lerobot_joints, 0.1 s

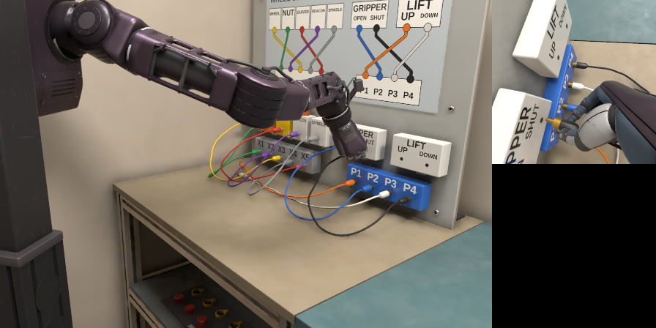R joints -21 68 26 84 51 -65 145, 399 -626 147, 81 -5 -59, -50 -58 -64, 4, tips 14 28 105, 13 50 105, 5 38 53, -8 36 47, -18 35 43. Torso joints 760. Base. Camera -652 -627 408, 93 25 -28, 26 -97 1
{"j1.pos": -21.1, "j2.pos": 68.4, "j3.pos": 25.8, "j4.pos": 83.6, "j5.pos": 51.3, "j6.pos": -65.2, "j7.pos": 144.9, "grip.pos": 4, "thumb_x.pos": 14.5, "thumb_y.pos": 27.7, "thumb_z.pos": 104.5, "index_x.pos": 13.1, "index_y.pos": 49.7, "index_z.pos": 105.4, "middle_x.pos": 5.4, "middle_y.pos": 38.2, "middle_z.pos": 52.6, "ring_x.pos": -8.4, "ring_y.pos": 35.9, "ring_z.pos": 46.9, "little_x.pos": -18.1, "little_y.pos": 34.9, "little_z.pos": 42.7, "t1.pos": 760.2, "forward.pos": 0.0, "left.pos": 0.0, "turn_left.pos": 0.0}

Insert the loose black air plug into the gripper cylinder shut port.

{"j1.pos": -18.8, "j2.pos": 69.4, "j3.pos": 23.4, "j4.pos": 81.1, "j5.pos": 52.9, "j6.pos": -64.2, "j7.pos": 143.4, "grip.pos": 0, "thumb_x.pos": 16.1, "thumb_y.pos": 41.4, "thumb_z.pos": 100.2, "index_x.pos": 15.2, "index_y.pos": 36.8, "index_z.pos": 100.7, "middle_x.pos": 5.3, "middle_y.pos": 37.7, "middle_z.pos": 52.9, "ring_x.pos": -8.9, "ring_y.pos": 35.3, "ring_z.pos": 47.4, "little_x.pos": -17.8, "little_y.pos": 34.9, "little_z.pos": 42.6, "t1.pos": 760.2, "forward.pos": 0.0, "left.pos": 0.0, "turn_left.pos": 0.0}
